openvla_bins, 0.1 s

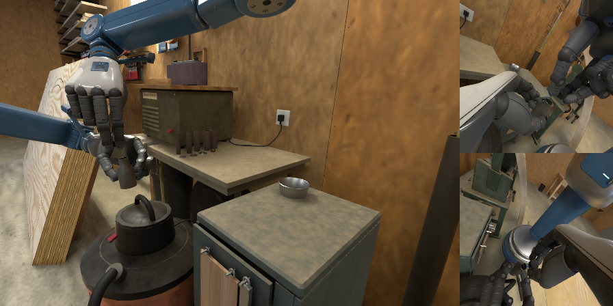R -275 -32 558, -3 97 26, 29 25 -92, 16, tips 22 44 176, 33 82 178, 10 81 178, -15 61 79, -31 59 72. L -266 50 599, 41 59 -70, -91 17 -39, 31, tips 21 -40 177, 34 -94 178, 9 -92 177, -15 -61 80, -31 -59 72. Camera 345, 3 -96 -26

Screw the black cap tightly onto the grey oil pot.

129 130 129 128 128 128 3 128 128 128 128 128 128 128 128 128 128 128 128 128 128 128 129 128 128 126 130 120 30 128 128 128 128 128 128 128 128 128 128 128 128 128 128 128
